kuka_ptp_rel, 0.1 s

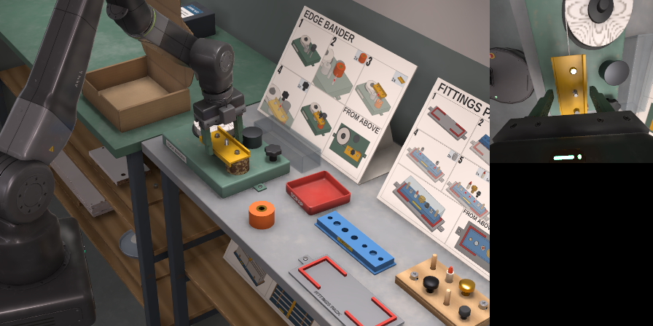R joints -39 48 83 -3 44 -66, 529 286 86, 8 2 -100, 95 29 8, 70. Torso joints 478. Base. Camera 149 -1275 1095, 22 80 -55, 96 -28 -2

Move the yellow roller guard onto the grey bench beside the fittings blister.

GRIP(45.0)
